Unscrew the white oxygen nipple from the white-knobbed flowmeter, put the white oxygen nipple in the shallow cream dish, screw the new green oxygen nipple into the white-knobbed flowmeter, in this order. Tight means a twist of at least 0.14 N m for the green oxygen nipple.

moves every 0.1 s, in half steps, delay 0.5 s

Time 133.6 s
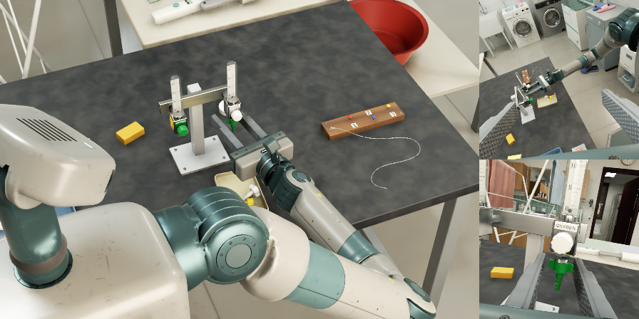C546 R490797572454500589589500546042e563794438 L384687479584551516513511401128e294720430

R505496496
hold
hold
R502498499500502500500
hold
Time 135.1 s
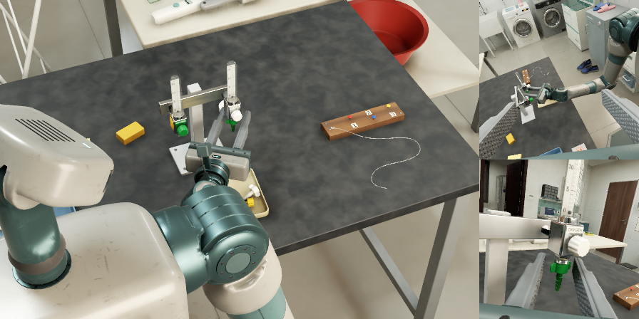C546 R496796572524500597597500476042e517819434 L384687479584551517513511401128e294720430

R475500492500410500500
R478500490498418501500
R484498490498436501500
R489498491498454501500
hold
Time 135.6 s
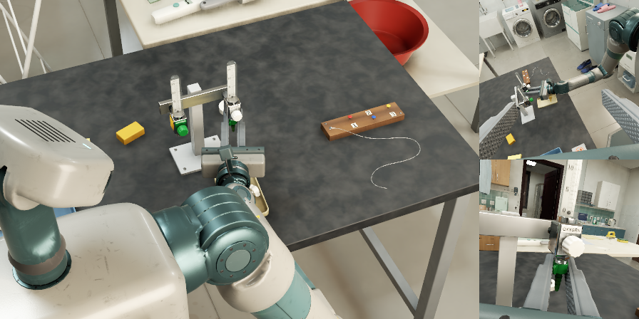C546 R494796572494500600600500506018e538812433 L384687479584551517513511401128e294720430

R499498496500488500500
R500498497
R500498497500498500500
hold
hold
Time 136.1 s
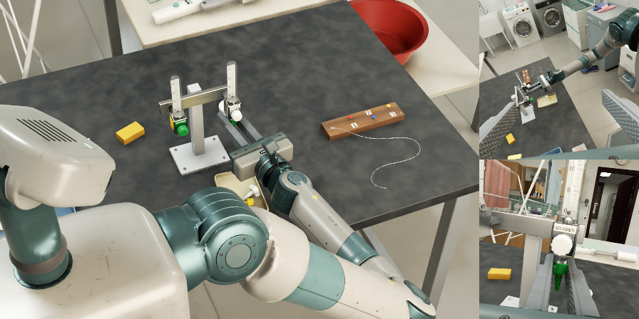C546 R490796571448500586586500552018e565792439 L384687480584551517513511401128e294720429

R500498497500498500507
R500498497500496500500
R499498496500490500500
R499498496500486500500
R496498495500482500500
R496498495500482500500
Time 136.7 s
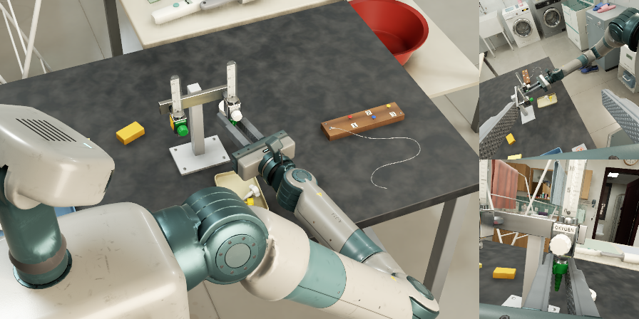C546 R489796571446500584584500554018e567790440 L384687479584551517513511401128e294720430

R496498495500480500500
R498500494500478500500
R496498493500478500500
R496498493500478500500
R496498493500478500500
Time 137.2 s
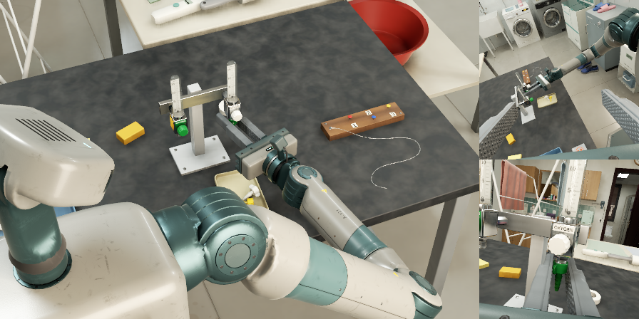C546 R489796571440500580580500560018e568788441 L384687479584551517513511401128e294720430

R496498493500476500500
R496498493500476500500
R498498494500476500500
R498498494500480500500
R499498493500482500500
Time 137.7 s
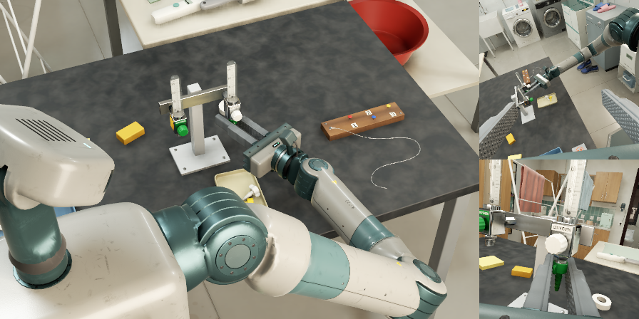C546 R488796570429500571571500571018e570785445 L384687479584551517513511401128e294720430

R499498496500486500500
R499498496500488500500
hold
hold
hold
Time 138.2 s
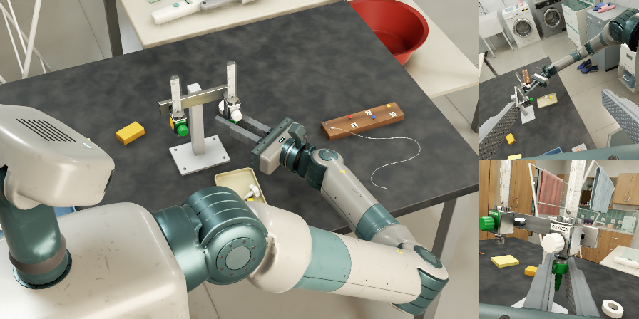C546 R487796569420500559559500580018e571782450 L384687479584551517513511401128e294720430

hold
R502498499500498500528
hold
hold
hold
R499498496
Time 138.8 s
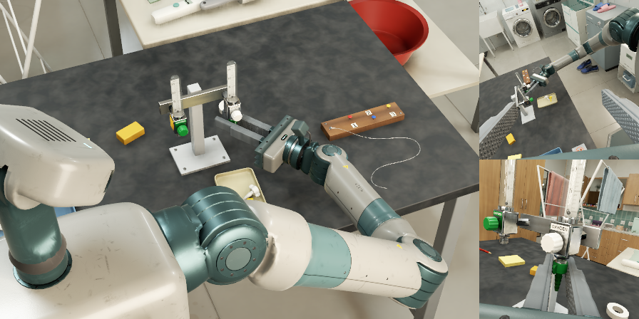C546 R487796568417500555555500583018e571781452 L384687479584551517513511401128e294720430

R502498493
R508498491
R520498483e512488490
R532496476e519486482
R548496464
R562496456
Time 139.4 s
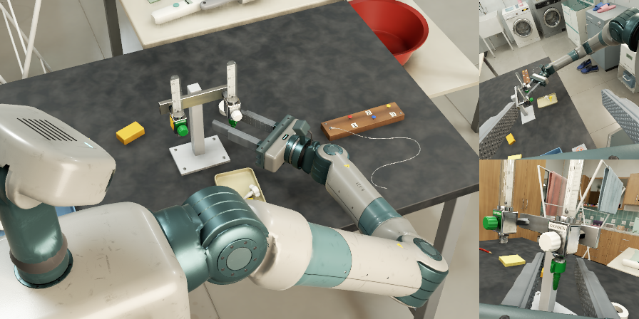C546 R487796569416500554554500584046e571780453 L384687480584551517513511401128e294720430

R575496447
R583496443
R581498444
R575498450
R559498461
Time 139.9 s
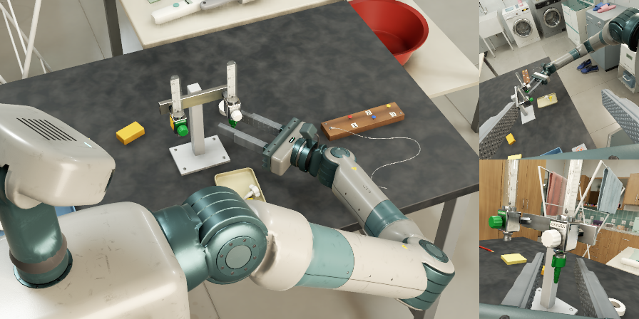C546 R492796566416500554554500584046e574779450 L384687480584551517513511401128e294720430

R541496471
R523496481
hold
hold
hold
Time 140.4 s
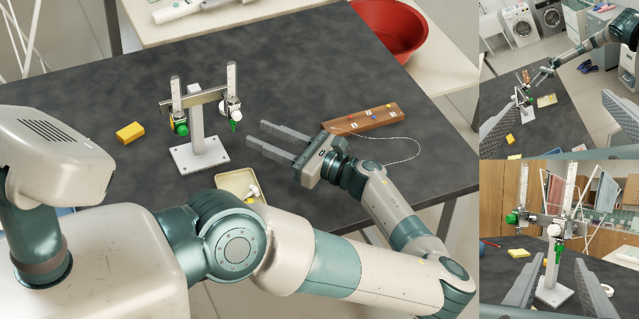C546 R507796556416500554554500584046e580775438 L384687479584551517513511401128e294720430

hold
hold
hold
hold
R497496497
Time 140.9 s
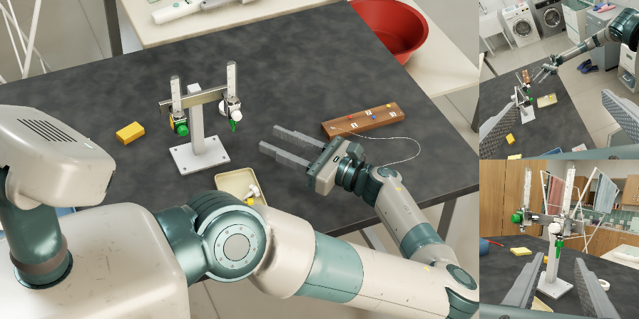C546 R512796552416500554554500584046e581774434 L384687480584551517513511401128e294720430

hold
hold
hold
hold
hold
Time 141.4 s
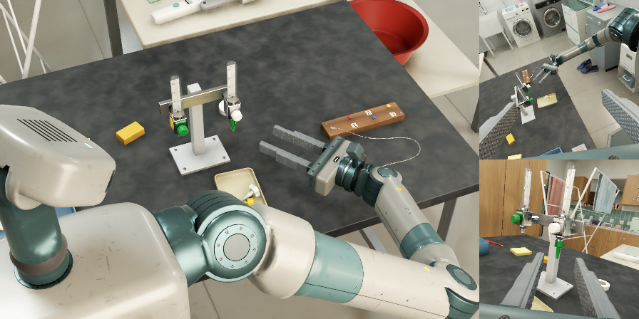C546 R512796552416500554554500584046e581774434 L384687480584551517513511401128e294720430

hold
hold
hold
hold
hold
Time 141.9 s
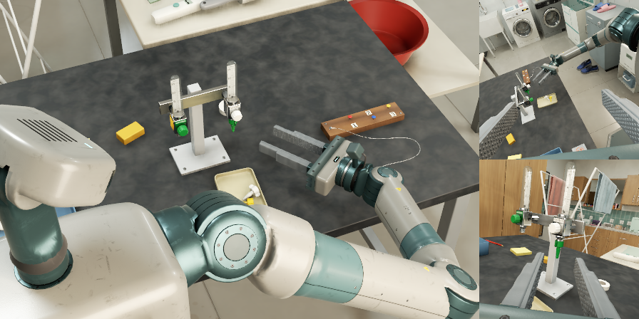C546 R512796552416500554554500584046e581774434 L384687480584551517513511401128e294720430

done
